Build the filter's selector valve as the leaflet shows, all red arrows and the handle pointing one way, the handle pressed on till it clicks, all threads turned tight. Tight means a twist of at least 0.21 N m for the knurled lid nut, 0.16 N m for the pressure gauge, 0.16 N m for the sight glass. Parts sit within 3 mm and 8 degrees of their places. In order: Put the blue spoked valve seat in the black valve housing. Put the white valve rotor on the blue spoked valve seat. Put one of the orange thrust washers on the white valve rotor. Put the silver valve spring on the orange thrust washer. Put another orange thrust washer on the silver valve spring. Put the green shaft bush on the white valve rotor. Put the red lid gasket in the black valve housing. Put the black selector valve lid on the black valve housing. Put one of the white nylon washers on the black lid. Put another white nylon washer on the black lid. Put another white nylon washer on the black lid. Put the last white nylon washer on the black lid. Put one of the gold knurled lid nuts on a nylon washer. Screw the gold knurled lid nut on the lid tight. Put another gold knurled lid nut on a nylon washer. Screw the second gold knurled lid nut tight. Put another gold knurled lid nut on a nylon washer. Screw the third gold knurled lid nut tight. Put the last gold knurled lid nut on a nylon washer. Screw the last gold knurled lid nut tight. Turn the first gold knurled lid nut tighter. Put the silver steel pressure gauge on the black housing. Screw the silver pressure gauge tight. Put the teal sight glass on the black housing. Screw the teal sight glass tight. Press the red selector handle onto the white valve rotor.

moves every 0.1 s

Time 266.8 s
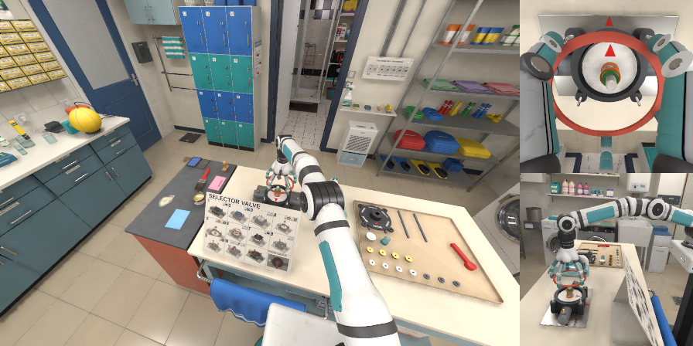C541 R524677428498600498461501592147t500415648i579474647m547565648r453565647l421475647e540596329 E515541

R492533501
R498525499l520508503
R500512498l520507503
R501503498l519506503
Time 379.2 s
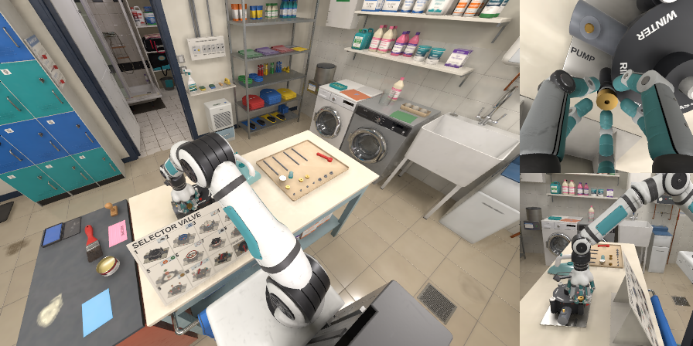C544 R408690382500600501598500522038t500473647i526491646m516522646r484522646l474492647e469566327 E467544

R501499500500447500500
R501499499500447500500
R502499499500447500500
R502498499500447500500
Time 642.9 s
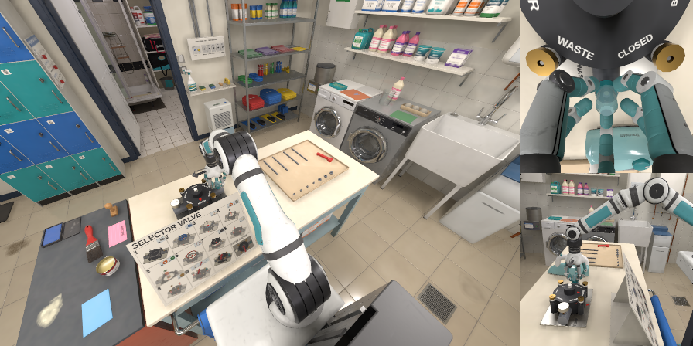C545 R436691421499600500527500596038t500473646i526492647m516522647r484522647l474491647e482576345 E467544

R502499500500448500500
R502499499500448500500
R502499499500447500500
R501499499500447500500
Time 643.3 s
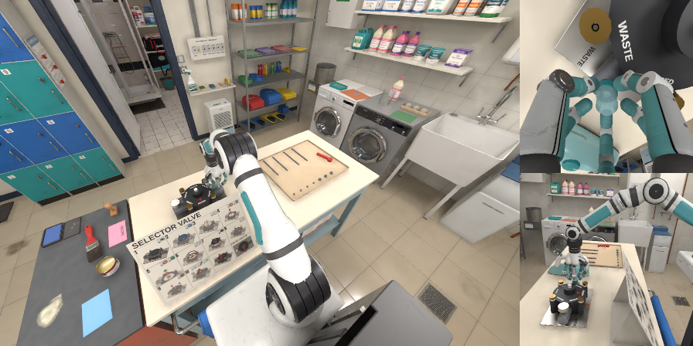C545 R436691421499600500451500587038t500473646i527492647m516522647r484522647l474491647e482576345 E467544

R501499500500448500500
R501499500500448500500
R501499500500447500500
R501499500500447500500
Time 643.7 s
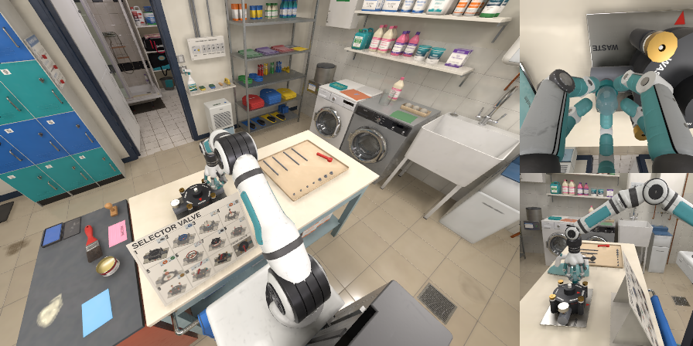C545 R436691421499600499407500537038t500473646i527492647m516522647r484522647l474491647e482577346 E467544

R501499499500447500500
R501499499500448500500
R501499500500448500500
R501499500500447500500
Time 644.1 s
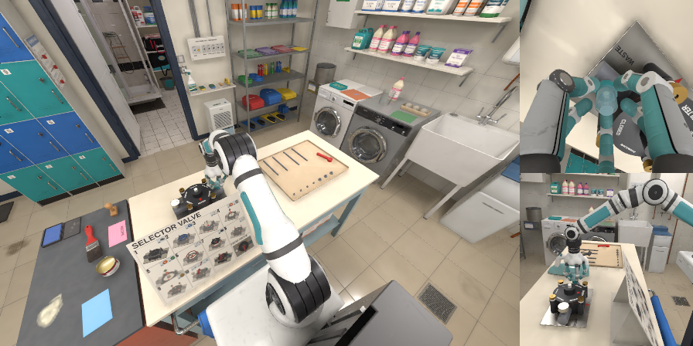C545 R436691421501600499412500452038t500473646i527492647m516522647r484522647l474491647e482577346 E467544

R501499500500447500500
R501498500501448500500
R501498499501448500500
R501499499500447500500
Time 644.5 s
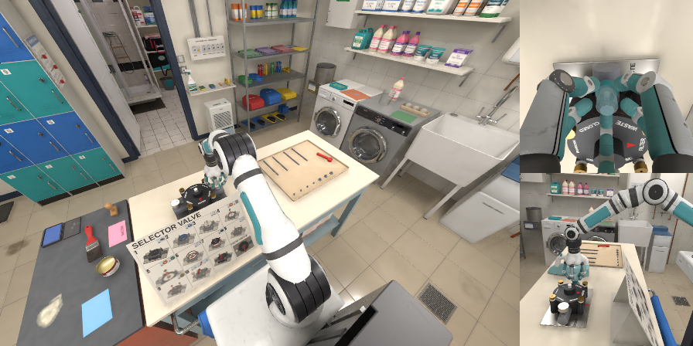C545 R436691421501600500472500404038t500473646i527492647m516522647r484522647l474491647e481577345 E467544

R501500499500447500500
R501499500500451500500
R501498500500469500500
hold
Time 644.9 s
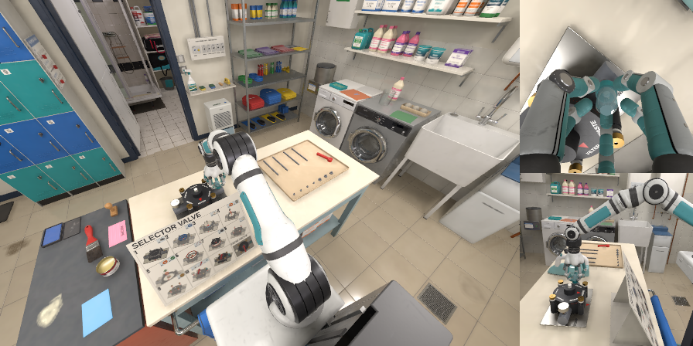C545 R436691421501600501537500407038t500473646i527492647m516522647r484522647l474491647e481577345 E467544

hold
hold
Rt500503500i496501500m498497500r502497500l504502500
Rt500505500i494502500m497496500r503496500l505502500
Rm497496500r503496500l505502500
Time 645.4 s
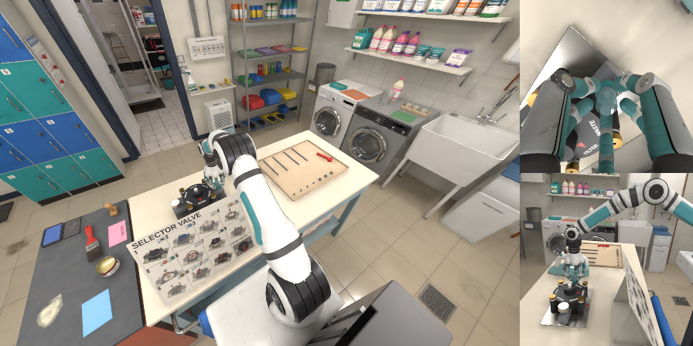C545 R436691421501600501537500407034t500475646i524492647m515520647r485520647l476492647e481577345 E467544

R501499499500501500500t500505500i494502499m497496500r503496500l506502500
R501499499500502500500t500501500i498500499m499499499r501499499l502501499
R501499499500503500500t500507497i489503495m493491495r507491495l511504495
R501499500500504500500t500514493i479506488m487483489r513483488l520507488
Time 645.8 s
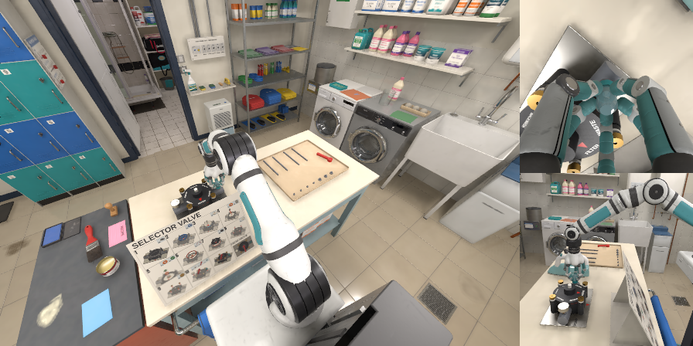C545 R436691421501600501535500406025t500479646i519494646m513517646r488517646l481494646e481577345 E467544

R501499500500509500500t500519489i473509482m484478483r516477483l526509482
R501499500500526501500l526508483
R501499500500543501500t500515491i476509484m485481485r514479484l524507484
R502499500500551500500i477508485m486482486r513480486l523507485
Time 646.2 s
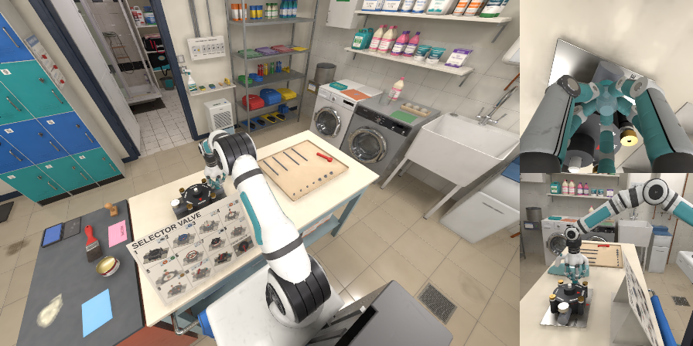C545 R436691421501600500499500400021t500482645i517494645m511515645r489515645l483495645e481577346 E467544

R502499500500552500500t500514492
R502499500500553500500i478508486r513481486l522506486
R502499500500553500500m486483487
R502499499500553500500t500513492
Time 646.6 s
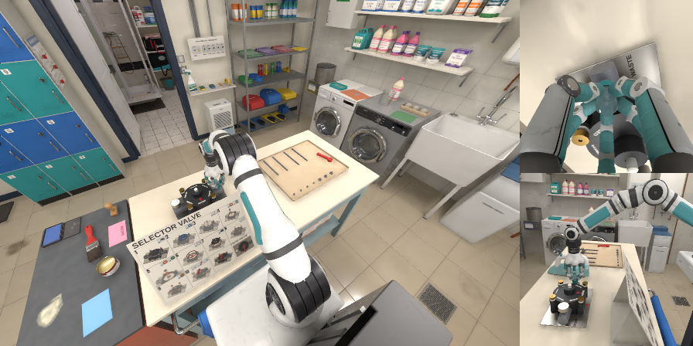C545 R436691421501600499429500430021t500482645i517494645m511515645r489515645l483495645e482577346 E467544

R502499499500552500500
R501500499500552500500
R502500499500553500500
R502500499500553500500
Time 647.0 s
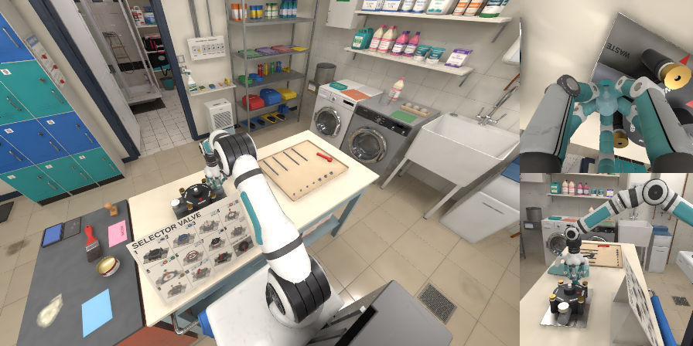C545 R436691421500600499400500500021t500482645i517494645m511515645r489515645l483495645e482577346 E467544

R502500499500553500500t500514492i477508485m486482486r513480485l523507485
R501500499500553500500
R501500499500552500500
R501499499500552500500
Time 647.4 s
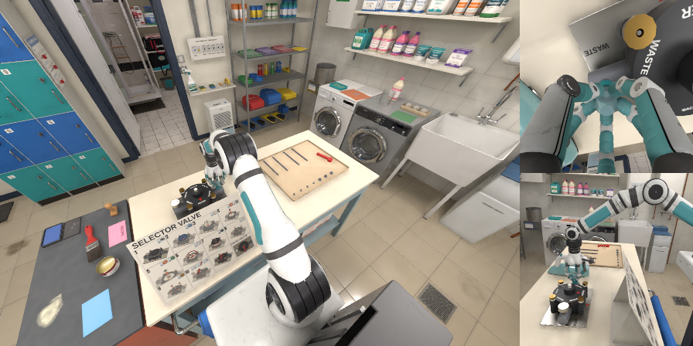C545 R436691421499600499423500564021t500482645i517494645m511515645r489515645l483495645e482577346 E467544

R501499499500553500500
R501499499500553500500
R501499499500553500500
R501499499500552500500
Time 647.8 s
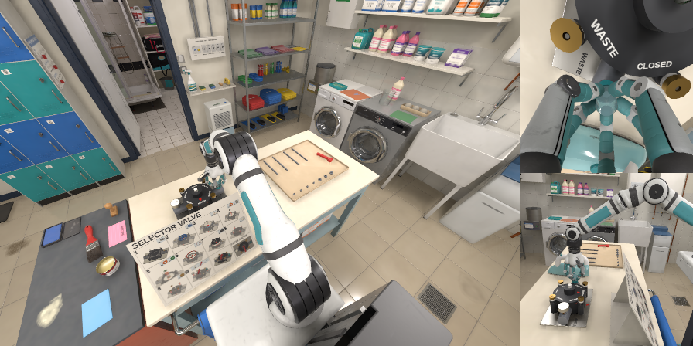C545 R436691421499600500500500600021t500482645i517494645m511515645r489515645l483495645e482576345 E467544

R501499499500552500500
R501499499500553500500
R501499499500553500500
R501499499500553500500
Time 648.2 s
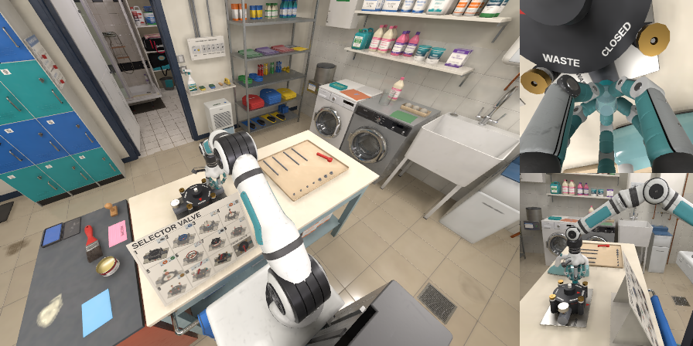C545 R436691421500600501570500571021t500482645i517494645m511515645r489515645l483495645e482576345 E467544

R501499500500553501500
R501499500500553501500
R501499500500552500500
R501499500500552500500i477509485l523506485
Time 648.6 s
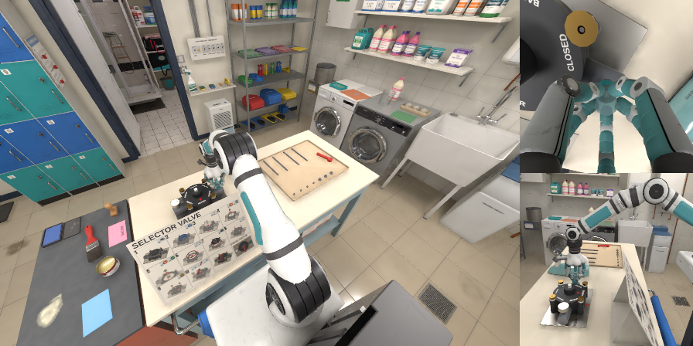C545 R436691421500600501600500501021t500482645i517494645m511515645r489515645l483495645e482576345 E467544

R501499500500553500500
R501499500500553500500
R501499500500549500500
R501499500500531500500
